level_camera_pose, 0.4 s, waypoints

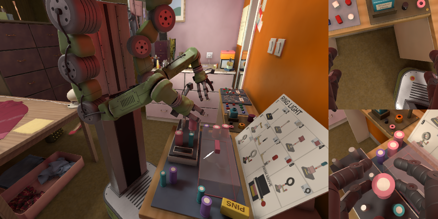R 126 320 586, 60 66 46, 61 0 -79, 29, tips 18 -23 147, 18 23 146, -18 24 147, -18 -24 147. L 262 344 895, 39 91 -17, -46 4 -88, 126, tips 18 74 147, 18 -74 147, -18 -74 147, -18 74 147. Base. Camera 495, -1 45 89, 100 3 0
R532580396560566546561500421029t500500500i500500500m500500500r500500500 L565586474539591483454504412126t500500500i500500500m500500500r500500500 B500500500

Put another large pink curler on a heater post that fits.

R531589397560566546561500421030t500499500m500492498r500508498
